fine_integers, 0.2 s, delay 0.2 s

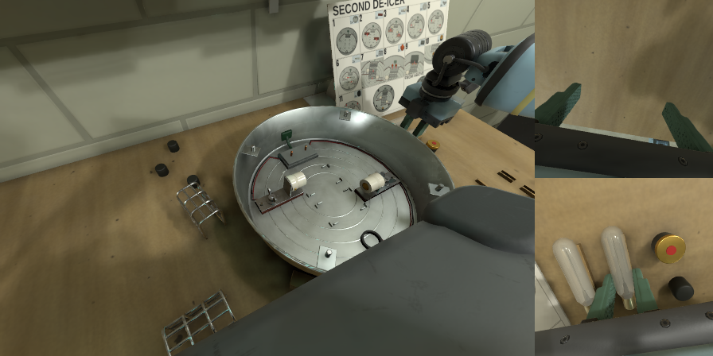R 441 -569 21, 1 -1 -100, -100 0 -1, 24. L 342 412 149, 0 -1 -100, 0 -100 1, 110. Base. Head -26 52. Camera 193 -33 413, 56 -27 -78, -43 -90 0
44085,-56914,2091,-22227,22186,-258,2391,34219,41181,14903,31309,17,-12,11000,0,0,0,-4489,9021

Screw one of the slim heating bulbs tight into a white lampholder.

43797,-53648,11152,-22220,22192,-258,1927,34220,41182,14903,31309,17,-12,11000,-12,-8,-1,-4473,9016
